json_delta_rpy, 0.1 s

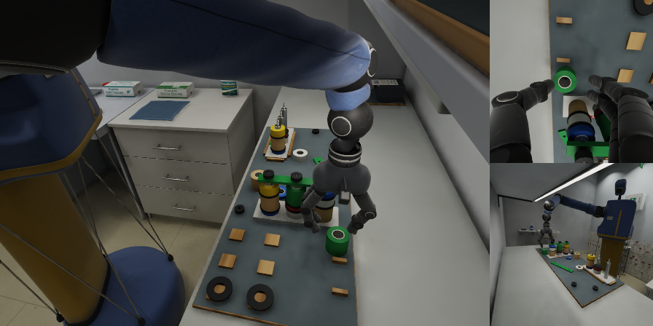R 797 -464 101, -2 0 -100, -91 41 2, 58, tips 0 -41 177, 15 39 178, -15 39 178. Camera 561 -896 600, 9 82 -56, 98 -16 -8

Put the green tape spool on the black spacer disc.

{"arm": {"position": {"x": 3.2, "y": -0.9, "z": -2.0}}}
